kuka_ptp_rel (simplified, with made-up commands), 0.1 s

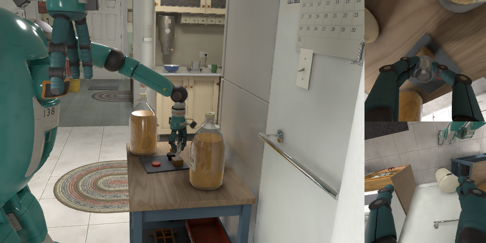R joints -27 113 65 115 -59 103 131, 297 -367 1154, 0 -1 -100, 0 100 -1, 126, tips 0 -75 146, 12 74 147, -12 74 147. L joints 62 61 -72 62 -93 64 -109, 516 429 731, 1 1 -100, -55 -83 -1, 22, tips 0 19 144, 12 -19 146, -12 -20 146. Torso joints 477. Base. Camera 440 -906 1238, 7 96 -28, 100 -6 3

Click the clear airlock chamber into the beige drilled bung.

L: PTP_REL {A1 0.17, A2 0.37, A3 0.04, A4 0.54, A5 0.03, A6 0.25, A7 0.24}
L: GRIP(7.2)
